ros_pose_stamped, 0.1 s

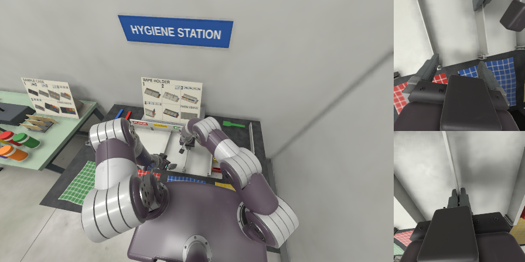R 437 138 55, 8 -1 -100, 0 -100 1, 8. L 289 234 116, 40 -18 -90, -38 -92 2, 94. Base. Camera 13 14 873, 57 9 -82, 16 -99 0
right_pose: {position: {x: 0.4373, y: 0.1379, z: 0.0552}, orientation: {x: 0.999, y: -0.001, z: 0.038, w: 0.004}}
right_gripper: {position: 0.0075}
left_pose: {position: {x: 0.2890, y: 0.2337, z: 0.1165}, orientation: {x: 0.956, y: -0.188, z: 0.218, w: 0.051}}
left_gripper: {position: 0.0940}
base: {forward: 0.0000, left: 0.0000, turn_left: 0.000}

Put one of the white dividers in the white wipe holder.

right_pose: {position: {x: 0.4374, y: 0.1377, z: 0.0490}, orientation: {x: 0.999, y: -0.001, z: 0.038, w: 0.004}}
right_gripper: {position: 0.0000}
left_pose: {position: {x: 0.2892, y: 0.2336, z: 0.1164}, orientation: {x: 0.956, y: -0.187, z: 0.218, w: 0.051}}
base: {forward: -0.0001, left: 0.0001, turn_left: 0.000}
